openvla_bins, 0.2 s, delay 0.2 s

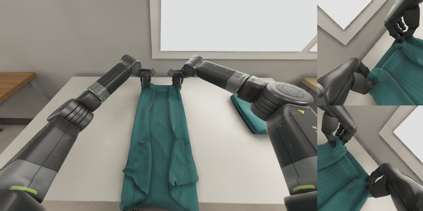R 107 -125 698, -1 64 77, -31 -74 60, 1, tips 15 35 125, 22 51 126, 7 52 127, -13 48 122, -28 49 109. L -69 -130 704, 2 64 77, -37 72 -59, 0, tips 15 -33 124, 21 -49 125, 3 -48 126, -13 -47 121, -28 -48 109. Base. Head 0 42. Camera 1310, 0 -66 -75

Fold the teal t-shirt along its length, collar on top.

127 130 109 132 127 129 1 128 128 128 128 128 128 128 128 128 128 128 128 128 128 128 127 131 109 131 128 126 0 128 128 128 128 128 128 128 128 128 128 128 128 128 128 128 128 128 128 128 128
